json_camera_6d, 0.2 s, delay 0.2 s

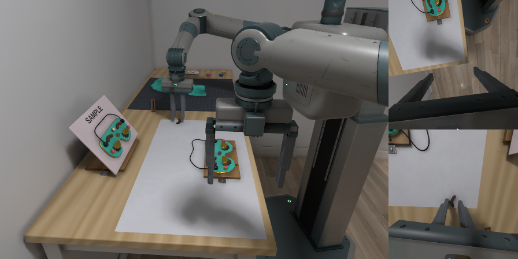R -71 -62 1152, 0 89 47, -98 -8 16, 30. L 104 100 526, 0 89 47, 100 4 -8, 128. Base. Camera 516, 0 -88 -47
{"right": {"position": [-0.071, -0.062, 1.152], "rotation": [-0.179, 0.458, -0.871, -0.984, -0.082, 0.160], "gripper": 0.030}, "left": {"position": [0.104, 0.100, 0.526], "rotation": [0.091, -0.464, 0.881, 0.996, 0.039, -0.082], "gripper": 0.128}, "base": [0.000, 0.000, 0.000]}

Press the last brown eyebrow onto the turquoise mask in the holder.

{"right": {"position": [-0.069, -0.051, 1.159], "rotation": [-0.171, 0.460, -0.871, -0.985, -0.077, 0.152], "gripper": 0.030}, "left": {"position": [0.104, 0.100, 0.526], "rotation": [0.091, -0.464, 0.881, 0.996, 0.039, -0.082], "gripper": 0.128}, "base": [0.000, 0.000, 0.000]}
